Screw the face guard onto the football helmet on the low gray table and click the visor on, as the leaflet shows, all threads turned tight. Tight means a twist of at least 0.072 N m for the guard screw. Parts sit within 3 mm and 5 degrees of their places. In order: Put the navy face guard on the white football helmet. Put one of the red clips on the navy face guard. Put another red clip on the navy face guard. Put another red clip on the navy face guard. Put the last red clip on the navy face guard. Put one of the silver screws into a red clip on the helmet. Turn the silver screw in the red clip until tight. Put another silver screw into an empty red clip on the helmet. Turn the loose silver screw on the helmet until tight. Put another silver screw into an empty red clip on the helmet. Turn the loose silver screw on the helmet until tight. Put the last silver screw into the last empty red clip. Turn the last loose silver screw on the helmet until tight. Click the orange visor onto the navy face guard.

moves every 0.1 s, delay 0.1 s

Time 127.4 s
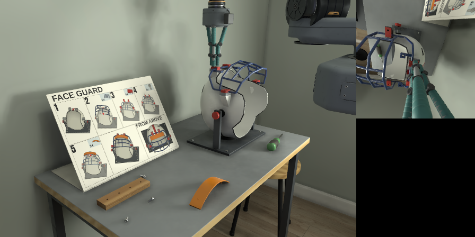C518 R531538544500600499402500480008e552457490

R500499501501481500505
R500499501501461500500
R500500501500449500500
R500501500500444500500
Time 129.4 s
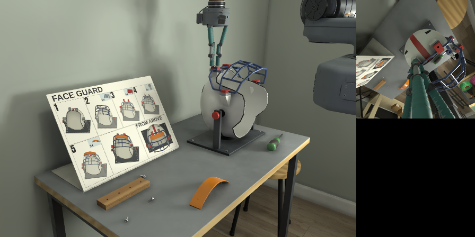C518 R531537544500600500547500588013e560450495

R500500500500441500500
R500500500500441500500
R500500500500441500500
R500500500500442500500
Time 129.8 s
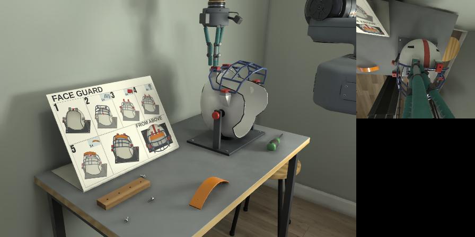C518 R531538544500600500451500587013e561450496

R500500500500445500500
R500500500500452500500
R500500500500471500500
hold
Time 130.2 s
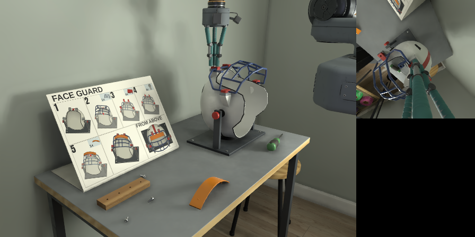C518 R531537544500600500412500548013e562451496

R500501500500499500500
hold
hold
hold
hold
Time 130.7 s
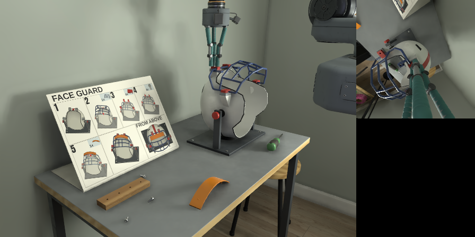C518 R531538544500600500412500548013e562451496

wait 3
R500500499500500500487
hold
hold
R499500501
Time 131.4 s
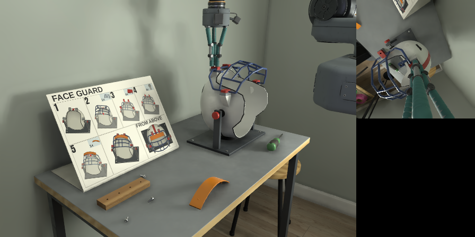C518 R532538544500600500412501548008e562451496

hold
hold
R499500501500507501500
R499500501500521501500
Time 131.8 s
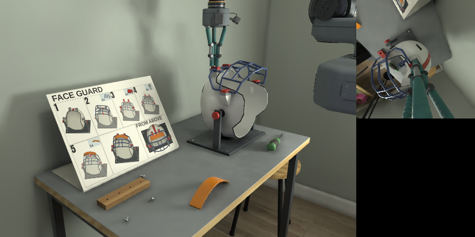C518 R532538544500600500414500551008e562451496

R499500501500535500500
R499500501500545500500
R499500501500552500500
R499500501500554500500
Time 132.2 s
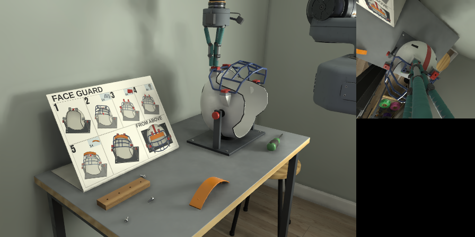C518 R532538544500600500461500592008e561450496

R499500501500554500500
R499500501500553500500
R499500501500554500500
R499500501500554500500
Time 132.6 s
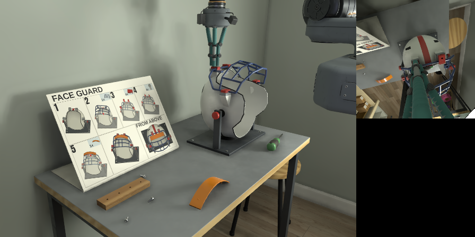C518 R532538544500600500540500591008e560450495

R499500501500554500500
R499500501500554500500
R499500501500554500500
R499500501500554500500
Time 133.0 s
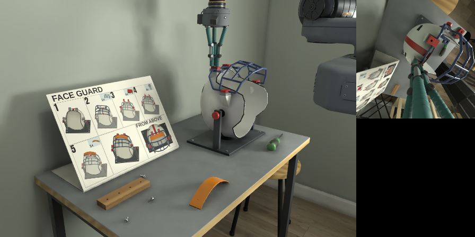C518 R532538544500600500594500533008e558450494

R499500501500554500500
R499500501500554500500
R499500501500553500500
R499500501500553500500
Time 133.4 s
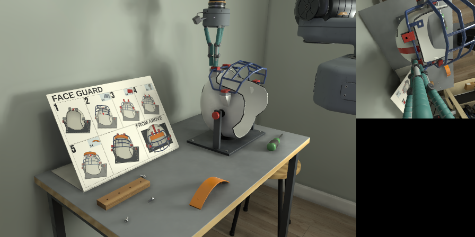C518 R532538544500600500589500455007e556451493

R499500501500554500500
R499500501500554500500
R499500501500542500500
R499500501500520500500
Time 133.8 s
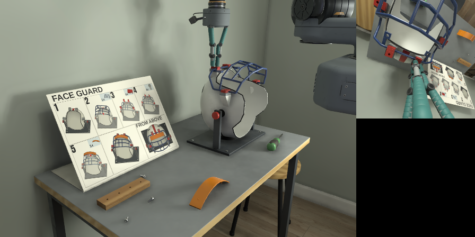C518 R532538544500600499533499405007e555452492

hold
hold
R499500501501520500500
R499500501500540500500
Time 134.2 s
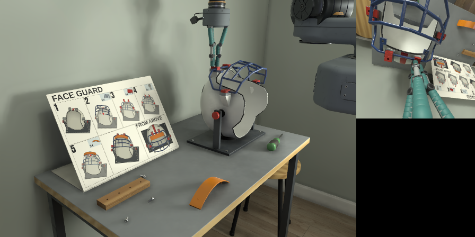C518 R532538544500600500511500401008e555452492

R499500501500548500500
R499500501500549500500
R499500501500549500500
R500500501500546500500
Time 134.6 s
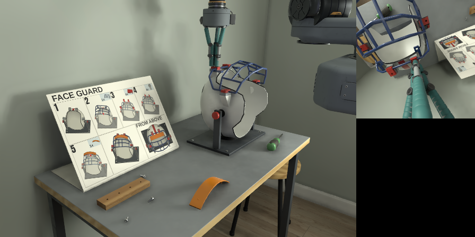C518 R532538544500600499450499414008e553454491

R500500501500529500500
hold
hold
hold
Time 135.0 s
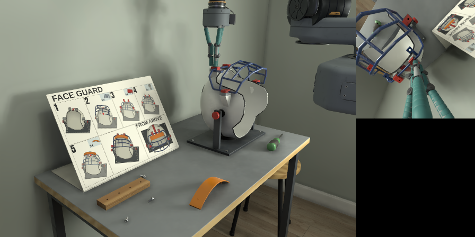C518 R532538544500600499430499429007e553455491

R499500501501500500510
R500500501501500500506
R500500500500500500500
hold
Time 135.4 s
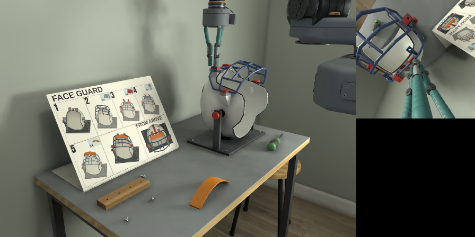C518 R531538544500600500429500429014e553454491

R500498500
R500495500
R500493500
R500495500
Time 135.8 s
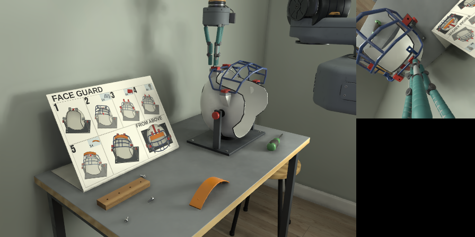C518 R531536544500600500430500429014e553454491

R499493498
R496489495500499500500
R489488486503498501500
R480493473506496502500
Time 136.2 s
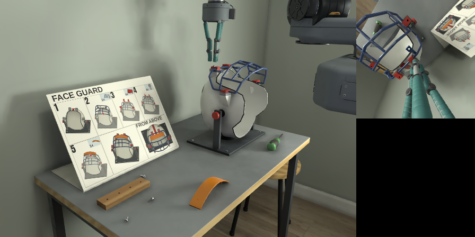C518 R529532542499600502431500428014e552450487

R472502462508495503507
R467514456510494504500
R467524455510493505500
R468529455507492504500
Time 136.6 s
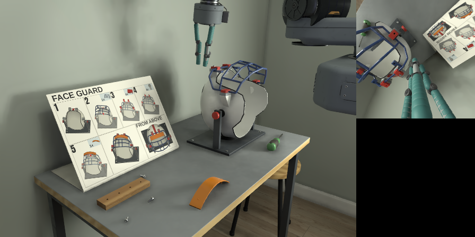C518 R516538524492599515437506422021e546441465

R468531455504491502500
R469532457502491501500e481502480
R469533456500491501500
R469534456499491500500
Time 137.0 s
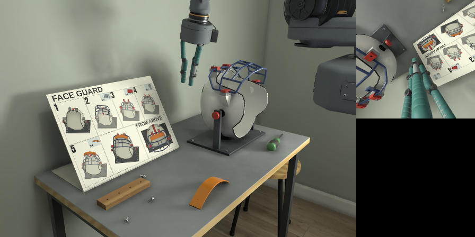C518 R502552504487598517448508415021e537442455

R469535456499491500500
R469536457500491501500
R471537458500491501500
R472538459499491500500
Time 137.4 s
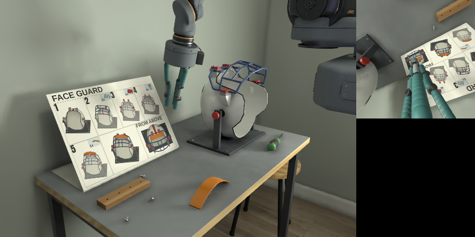C518 R489568485484598515460507409021e526450449

R472540460497492498500
R473543460496492496500
R476546463495492493500
R479548467494493491500
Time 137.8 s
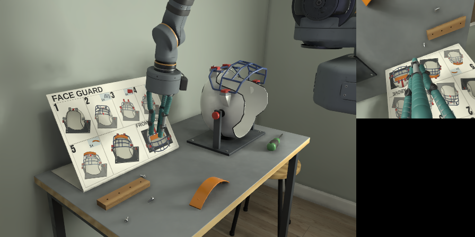C518 R477586468490599507472504404021e512465444

R483548473494494492500
R489543482496495494500
R494532489497496497500
R497516496
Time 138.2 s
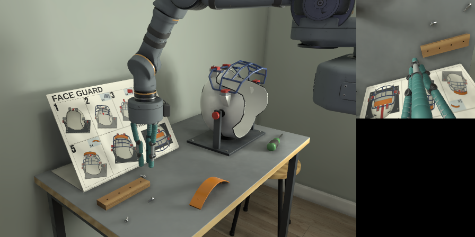C518 R472605459501600500480500402021e503485442

R499505499
R500501500500500500500
hold
hold
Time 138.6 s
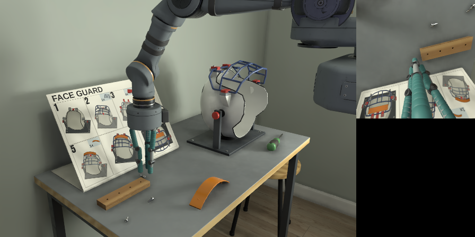C518 R471606459501600500480500402021e503487443

hold
hold
hold
R500502501500499500500
R500505501500498501500
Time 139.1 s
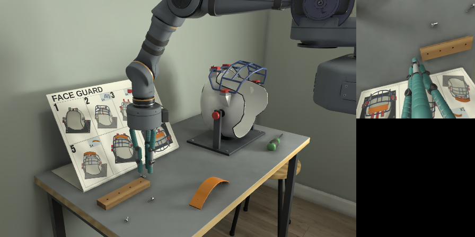C518 R471607459500600500481500402021e503487443

R500510501500496501500
R500513501500496500500
R499513501500497500500
R499510500
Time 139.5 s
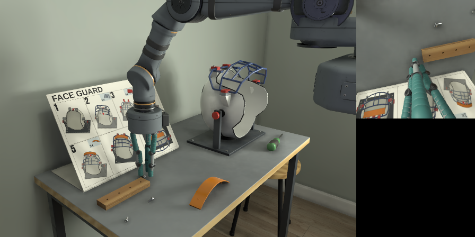C518 R471612460500600500486500401021e503491444

R500506500
hold
R500501500
hold
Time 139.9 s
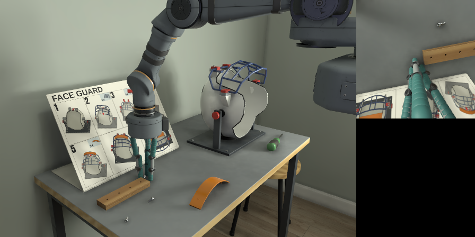C518 R471613460500600500486500401020e503493444

R500501500500500500490
R500501500500500500490
R500501500500500500490
R500501500500500500494
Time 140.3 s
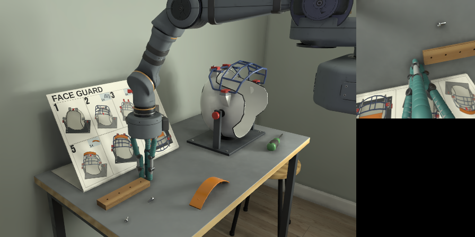C518 R471613460500600500486500401012e503493444

hold
hold
R500500500500500500497
R500497500500500500497
R500493500500500500497
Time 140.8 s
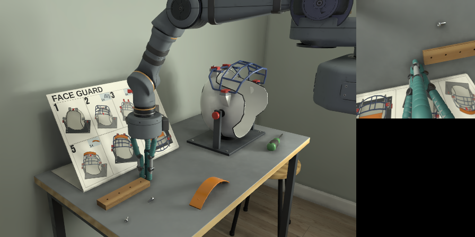C518 R471613460500600500486500401011e503492444

R500486500500500500497
R500482500500500500497
R500485500500500500497
R500492500500500499497
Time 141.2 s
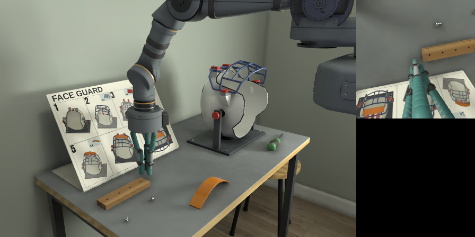C518 R471607460499600500486500401011e503486443

hold
hold
hold
hold
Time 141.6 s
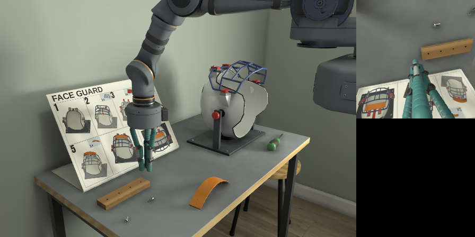C518 R471606460500600500486500401011e503486443

R501495500
R502488502501498501500
R504473508504494501497
R508458514506491502500
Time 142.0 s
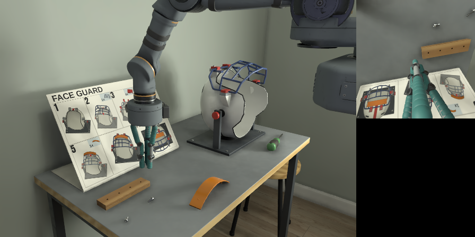C518 R472600461499600503490503401011e504479442

R514450521508489504497
R519449527509487505497
R522451533509486503500
R525455537508485500500
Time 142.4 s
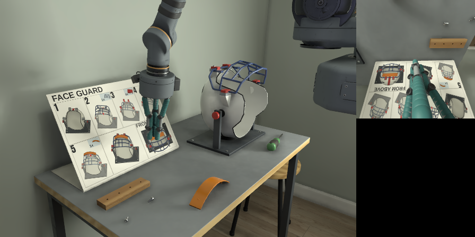C518 R480578472490598514508515402011e515458442

R528459540508484496497
R530462542507485493497
R532464543506485491497
R532465545506484489500
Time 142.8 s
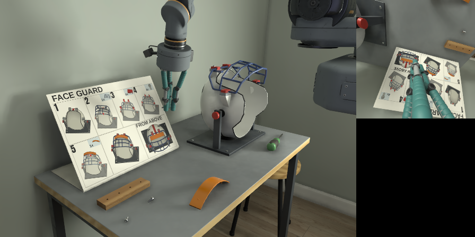C518 R493561490493597523532524408011e526445447

R532467545506484489500
R533469545506484489500
R533470545505484489500
R534471546505485489500
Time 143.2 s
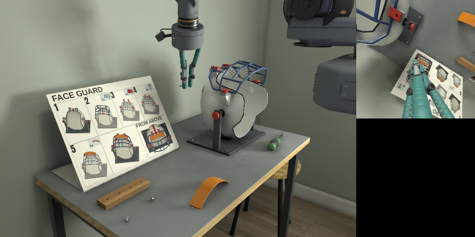C518 R509545512503595531560523424011e535439453

R534472547504485489500
R534473547504485488500
R534475547504486487500
R534476547504487484500
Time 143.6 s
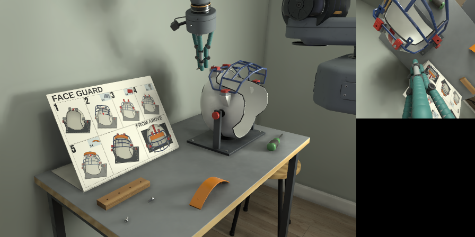C518 R524533532513592538579513440011e543437462

R535479546504489478500
R535484545504492473500
R533491543504494470497
R531499540504495470500
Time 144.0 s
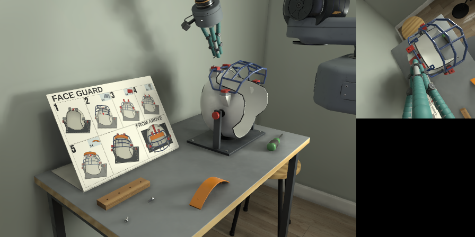C518 R538527549539581544585487449011e540445473

R526509533503496474500
R520517525502497479500
R511515514501498488500
R503508505500498495500
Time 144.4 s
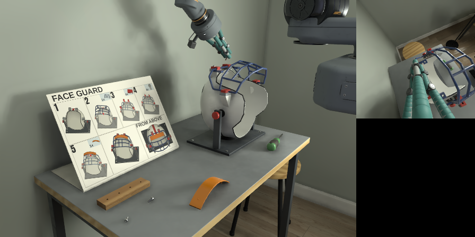C518 R547532561560565547579462452011e535460483

R500503500
hold
hold
hold
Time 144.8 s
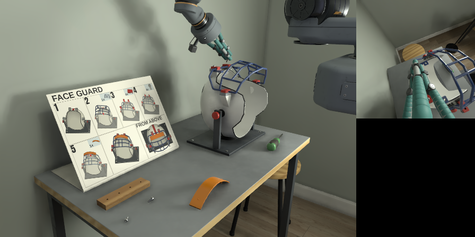C518 R547533561560564548579461453011e535461483

hold
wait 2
R500501502
R501502502
R501503502
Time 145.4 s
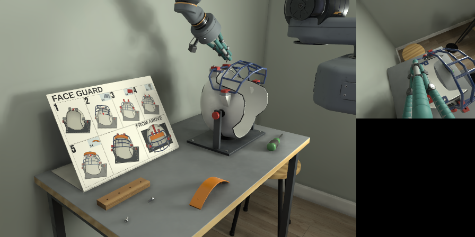C518 R547533561560565548579462453011e535461483

R500502502501500500500
R500502501
R500502500
R500502500
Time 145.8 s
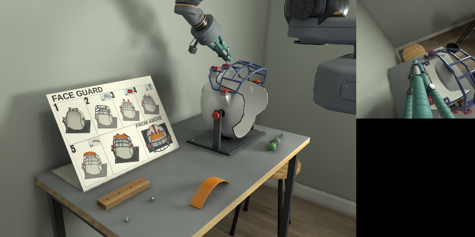C518 R547534562560564548579462452011e534462484

R500502500
R500502500
R500500500500500500497
hold
hold
